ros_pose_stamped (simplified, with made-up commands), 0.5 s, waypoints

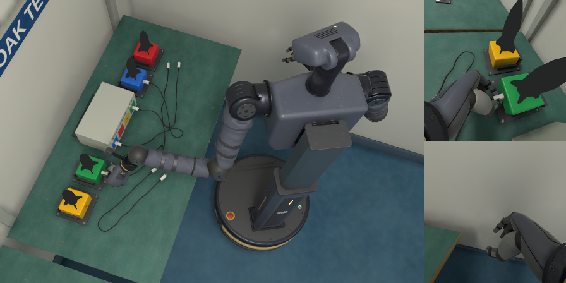R 451 -80 143, 32 56 -76, 87 -50 -1, 23, tips 15 21 125, 15 73 125, 6 44 74, -10 40 66, -21 40 59. L 24 746 48, 47 48 -74, 87 -40 29, 0, tips 16 -36 123, 16 -56 124, 6 -45 62, -10 -43 56, -22 -42 51. Base. Camera -563 477 1635, 39 -10 -91, -14 -99 5
right_pose: {position: {x: 0.4515, y: -0.0799, z: 0.1426}, orientation: {x: -0.813, y: -0.469, z: -0.296, w: 0.175}}
right_gripper: {position: 0.0229}
right_thumb: {thumb_x: 0.0152, thumb_y: 0.0205, thumb_z: 0.1247}
right_index: {index_x: 0.0153, index_y: 0.0731, index_z: 0.1252}
right_middle: {middle_x: 0.0060, middle_y: 0.0437, middle_z: 0.0743}
right_ring: {ring_x: -0.0101, ring_y: 0.0399, ring_z: 0.0659}
right_little: {little_x: -0.0211, little_y: 0.0396, little_z: 0.0594}
left_pose: {position: {x: 0.0237, y: 0.7458, z: 0.0483}, orientation: {x: -0.756, y: -0.545, z: -0.356, w: 0.062}}
left_gripper: {position: 0.0000}
left_thumb: {thumb_x: 0.0164, thumb_y: -0.0360, thumb_z: 0.1233}
left_index: {index_x: 0.0161, index_y: -0.0565, index_z: 0.1245}
left_middle: {middle_x: 0.0062, middle_y: -0.0449, middle_z: 0.0621}
left_ring: {ring_x: -0.0104, ring_y: -0.0432, ring_z: 0.0555}
left_little: {little_x: -0.0219, little_y: -0.0421, little_z: 0.0506}
base: {forward: 0.0000, left: 0.0000, turn_left: 0.000}

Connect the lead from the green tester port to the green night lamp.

right_pose: {position: {x: 0.4518, y: -0.0787, z: 0.1428}, orientation: {x: -0.814, y: -0.470, z: -0.295, w: 0.174}}
right_thumb: {thumb_x: 0.0151, thumb_y: 0.0206, thumb_z: 0.1248}
right_index: {index_x: 0.0151, index_y: 0.0732, index_z: 0.1251}
right_middle: {middle_x: 0.0060, middle_y: 0.0437, middle_z: 0.0744}
right_ring: {ring_x: -0.0102, ring_y: 0.0399, ring_z: 0.0658}
right_little: {little_x: -0.0208, little_y: 0.0396, little_z: 0.0596}
left_pose: {position: {x: 0.0265, y: 0.7506, z: 0.0485}, orientation: {x: -0.720, y: -0.562, z: -0.406, w: -0.029}}
left_thumb: {thumb_x: 0.0209, thumb_y: -0.0635, thumb_z: 0.1112}
left_index: {index_x: 0.0222, index_y: -0.0282, index_z: 0.1103}
left_middle: {middle_x: 0.0062, middle_y: -0.0450, middle_z: 0.0625}
left_ring: {ring_x: -0.0106, ring_y: -0.0435, ring_z: 0.0552}
left_little: {little_x: -0.0215, little_y: -0.0420, little_z: 0.0504}
